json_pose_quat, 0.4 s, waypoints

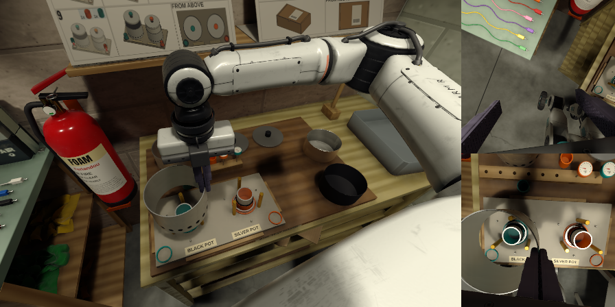R 397 -92 941, 0 0 -100, -23 -97 0, 2. L 350 360 1158, 0 0 -100, 42 -91 0, 128. Base. Head -26 47. Camera 142 -35 1323, 61 -30 -73, -44 -90 0
{"right": {"position": [0.397, -0.092, 0.941], "rotation": [0.002, -0.993, 0.117, -0.001], "gripper": 0.002}, "left": {"position": [0.350, 0.360, 1.158], "rotation": [0.002, 0.976, 0.216, 0.000], "gripper": 0.128}, "base": [0.000, 0.000, 0.000], "head": [-0.455, 0.820]}

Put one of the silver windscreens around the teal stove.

{"right": {"position": [0.398, -0.093, 0.883], "gripper": 0.003}}
